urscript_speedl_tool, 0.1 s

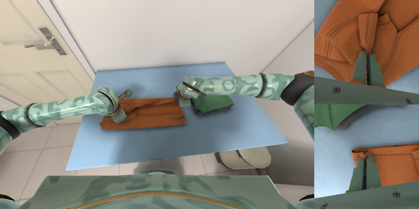R 121 476 348, -2 93 38, 7 38 -92, 3. L -178 470 259, -3 95 30, 55 26 -79, 4. Base. Head 0 56. Camera 507, 0 83 56, 100 0 0

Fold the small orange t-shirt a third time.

speedl(in_tool([0.000, 0.000, 0.000, 0.00, 0.00, 0.00]), a=5) # right
rq_move(249) # right
speedl(in_tool([0.011, 0.026, -0.013, -0.04, 0.05, -0.08]), a=5) # left
rq_move(246) # left
set_base([0.000, 0.000, 0.00])
set_head([0.00, 0.00])
